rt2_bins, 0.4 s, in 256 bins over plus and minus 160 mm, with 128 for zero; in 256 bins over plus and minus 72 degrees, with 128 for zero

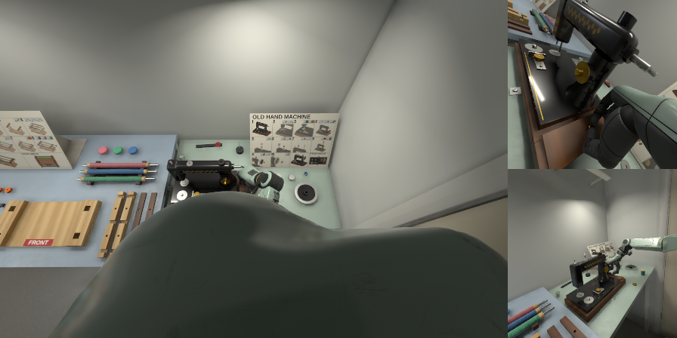R 474 -128 55, 2 9 -100, 97 26 5, 0, tips 23 42 129, 25 69 131, 8 54 75, -13 52 68. Base. Camera 90 -22 982, 43 -17 -88, -36 -93 0

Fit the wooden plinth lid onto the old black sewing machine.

0 129 130 126 122 130 128 255 128 128 128 128 128 128 128 128 128 128 128 128 128 128 128
